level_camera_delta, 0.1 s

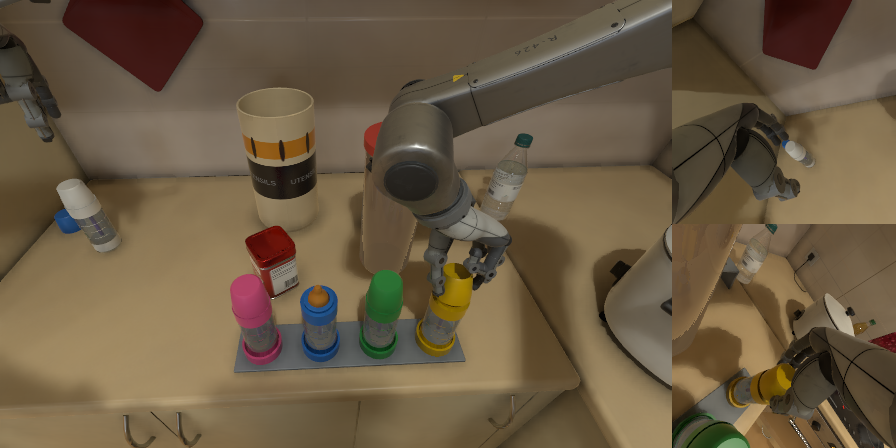R 175 379 294, 1 98 -21, 94 6 34, 41, tips 14 21 134, 26 79 135, 7 78 136, -11 46 60. L -416 204 447, 0 100 0, 58 0 -82, 62, tips 12 -11 134, 25 -89 135, 7 -90 135, -11 -43 71. Base. Head 10 42. Camera 546, 0 67 74, 100 0 0

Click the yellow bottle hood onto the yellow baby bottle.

R501502496512500500485t501529492i498485497m500486496r500499500 L500500500500500500501t500500500i500500500m500500500r500500500 B500500500
